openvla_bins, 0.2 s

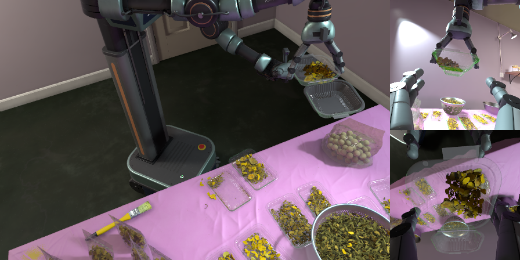R 356 -175 904, 13 86 50, 99 -15 1, 126, tips 0 -75 145, 12 75 146, -12 74 146. L 346 -194 1023, 9 22 -97, -99 10 -7, 117, tips 0 68 145, 12 -67 147, -12 -67 147. Camera 1613, -10 -70 -71

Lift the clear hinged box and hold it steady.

128 128 128 128 128 128 237 128 128 128 128 128 128 128 128 128 128 128 128 128 128 128 238 128 128 128 128 128 128 128 128 128
